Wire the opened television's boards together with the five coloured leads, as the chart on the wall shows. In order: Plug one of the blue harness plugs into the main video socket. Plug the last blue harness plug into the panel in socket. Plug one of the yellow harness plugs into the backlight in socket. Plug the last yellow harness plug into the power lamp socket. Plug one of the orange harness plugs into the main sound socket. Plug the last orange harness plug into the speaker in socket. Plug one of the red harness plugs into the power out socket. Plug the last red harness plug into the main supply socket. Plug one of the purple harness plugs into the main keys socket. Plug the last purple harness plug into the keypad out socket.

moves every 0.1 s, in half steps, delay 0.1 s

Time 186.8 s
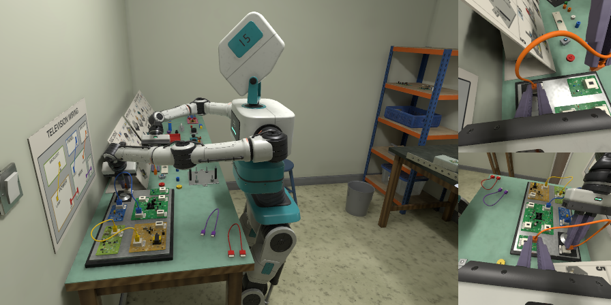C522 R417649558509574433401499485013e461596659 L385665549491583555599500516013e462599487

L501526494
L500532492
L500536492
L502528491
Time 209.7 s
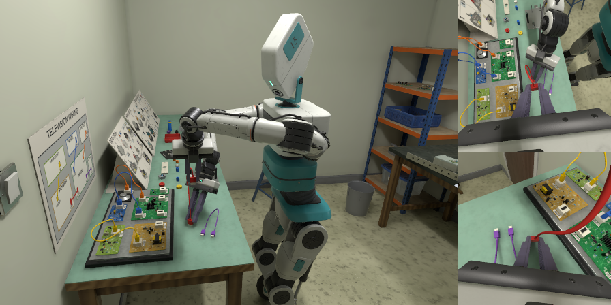C522 R463673499474582449413503549020e478597606 L467622487493592539599500516020e541561431

R466400508500486500500e497440523 L432484497507500501500e477502514
R459392510501482499500 L428498496511500503500e449508528
R455394511501480501500 L428514496513500501500e448520530
R452398511501478501500 L435534497514500503500e455534523
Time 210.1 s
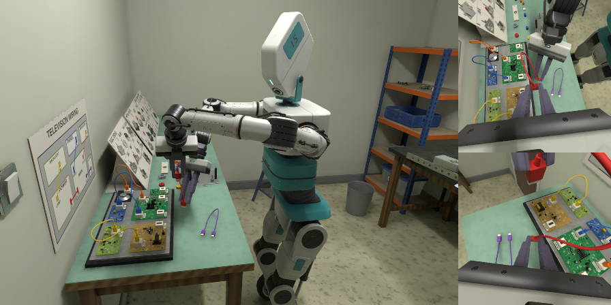C522 R456652501479582446408502539020e478585611 L454619486493589545599500516020e531561437

R445398513501476501500 L443546497516498504500
R441410514501470501500 L456558496516498504500
R435430514500464503500 L466564497513500504500
R442480513500458503500 L475568500513500504500
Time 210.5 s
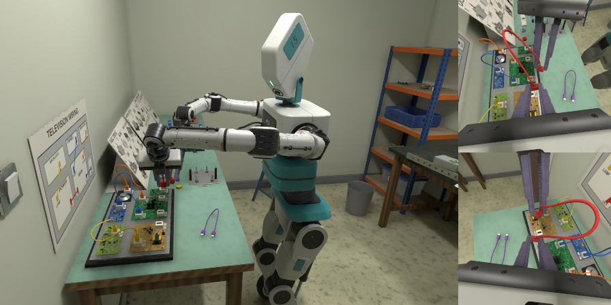C522 R445630504489582444402501521020e478580611 L441628486492584554599499516020e522570441

R449532511501458504500 L479570499511498503500
R463578508501464504500 L486572497511498503500
R477606506500474503500 L490572499511500503500e496564499
R487618504500486503500 L493574499507500501500
